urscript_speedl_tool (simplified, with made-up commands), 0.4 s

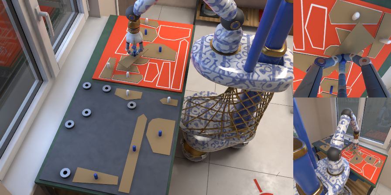R -62 1138 1221, 0 100 0, -87 1 49, 8, tips 0 -9 146, 12 7 146, -12 6 146. Base. Camera 1233, 0 78 62, 100 0 0

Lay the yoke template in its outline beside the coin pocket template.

speedl(in_tool([-0.192, 0.211, 0.001, 0.00, 0.01, -0.84]), a=5)
rq_move(255)
set_thumb([0.000, -0.003, 0.003])
set_index([0.000, 0.000, 0.000])
set_middle([0.000, 0.000, 0.000])
set_base([0.000, 0.000, 0.000])
